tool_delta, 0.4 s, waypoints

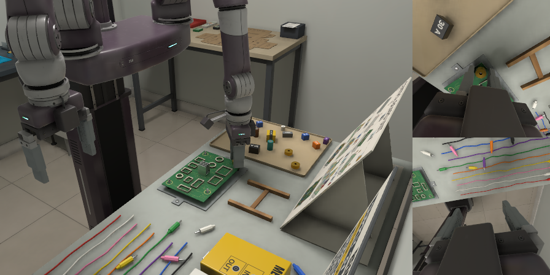R -264 362 560, 0 100 1, -57 1 -82, 94. L 74 566 864, 0 100 0, 13 0 -99, 33. Base. Camera 606, -1 50 87, 100 2 0

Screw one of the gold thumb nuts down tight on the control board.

L499500500500500540486 B500500500
